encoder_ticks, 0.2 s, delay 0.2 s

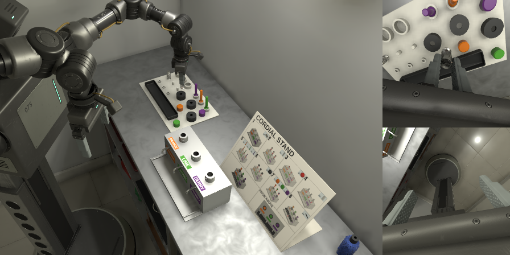R joints 162 17 -125 116 -48 57 -171, 380 -140 510, 0 0 -100, 0 -100 0, 110. L joints 103 73 -116 92 -76 3 113, 435 577 151, 0 1 -100, 7 -100 -1, 19. Torso joints 848. Base. Camera 752 -681 1171, -15 68 -72, 98 21 0
3893,2240,622,3373,1497,2695,105,110,3215,2875,731,3096,1180,2081,3336,19,848,0,0,2048

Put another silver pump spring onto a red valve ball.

3893,2241,622,3374,1497,2694,106,110,3250,2730,697,3154,1205,2113,3446,0,848,0,0,2048
